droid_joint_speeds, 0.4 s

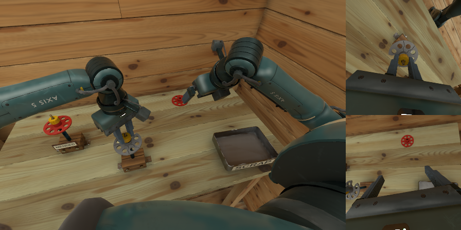R joints 28 57 -16 135 -129 99 45, 432 -290 1032, 56 -2 -83, -1 -100 1, 110. L joints 86 10 -89 91 -95 90 -74, 426 -29 966, 1 0 -100, -43 90 0, 25. Torso joints 422. Base. Head -25 46. Camera 103 -35 1352, 64 -29 -71, -42 -91 0

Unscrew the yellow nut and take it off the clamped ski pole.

[-0.01, 0.00, 0.00, 0.00, 0.00, -0.01, 0.00, 0.00, -0.06, -0.01, 0.06, -0.01, -0.05, 0.06, 2.06, 1.00, 0.002, 0.000, 0.000, 0.000, 0.00, 0.00]
